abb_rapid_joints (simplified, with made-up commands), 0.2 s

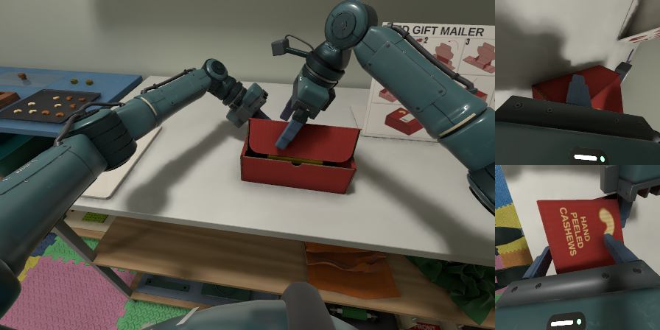R joints 81 11 -59 73 83 -96 -33, 526 26 124, 0 38 -93, 100 2 1, 96. L joints 77 18 -70 42 118 -74 16, 633 58 45, 1 -77 -64, 1 -64 77, 0. Torso joints 241. Base. Head 12 43. Camera 109 18 394, 72 15 -68, 21 -98 0
T_ROB_R: MoveAbsJ [80.5,10.7,-58.7,73.1,83.3,-95.8,-32.5], v10, fine, tool0;
T_ROB_R: g_MoveTo 96.1;
T_ROB_L: MoveAbsJ [77.3,18.2,-69.8,41.8,117.6,-74.4,15.7], v10, fine, tool0;
T_ROB_L: g_MoveTo 0.0;
Set_torso [241.1];
Set_base [0.0,0.0,0.0];
Set_head [12.1,43.0];

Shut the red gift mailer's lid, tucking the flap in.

T_ROB_R: MoveAbsJ [79.2,10.9,-59.3,73.5,82.7,-95.1,-32.6], v60, fine, tool0;
T_ROB_R: g_MoveTo 95.4;
T_ROB_L: MoveAbsJ [77.3,18.2,-69.8,41.6,117.6,-74.4,15.7], v10, fine, tool0;
T_ROB_L: g_MoveTo 0.2;
Set_base [0.0,-0.1,0.0];
